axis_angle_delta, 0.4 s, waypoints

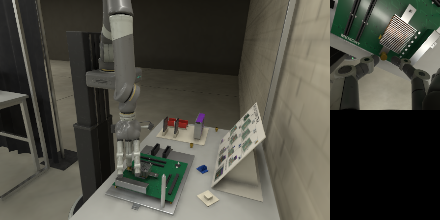R 320 -322 89, 3 -5 -100, 47 -88 6, 26, tips 0 -26 176, 30 125 157, 0 24 178, -30 124 157. Base. Camera 674 -950 566, -29 89 -34, 95 32 3

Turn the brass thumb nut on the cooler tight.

position: 0.0 0.0 -2.0; rotation: -0.43 0.05 -0.90 0.2; gripper: 2.6; thumb: 0.0 0.0 0.0; index: 0.0 -0.1 0.1; middle: 0.0 0.1 0.0; ring: 0.0 -0.1 0.1
base: 0.0 0.0 0.0
